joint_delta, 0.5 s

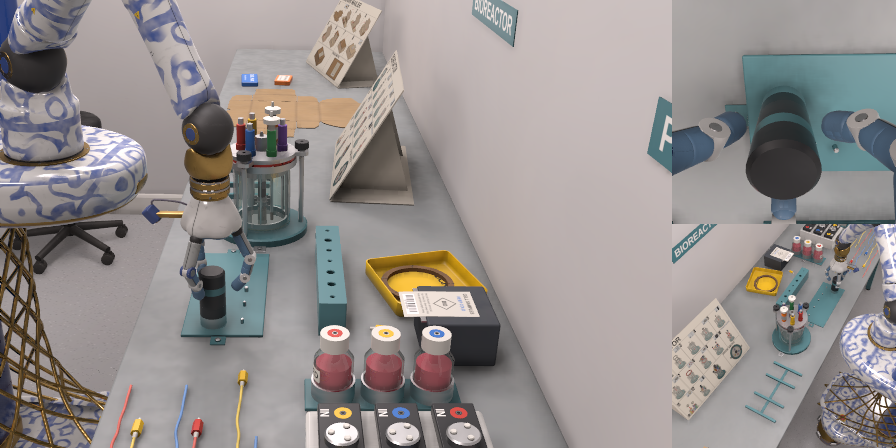R joints 36 41 3 107 -5 32 -97, 434 -249 82, 0 0 -100, 39 92 0, 56, tips 0 -36 146, 31 18 147, -31 18 147. Torso joints 579. Base. Camera 705 -1297 668, -7 91 -41, 100 9 3

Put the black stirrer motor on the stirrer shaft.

R500499500501500499500488t500506500i494497500m505497500 B500500500
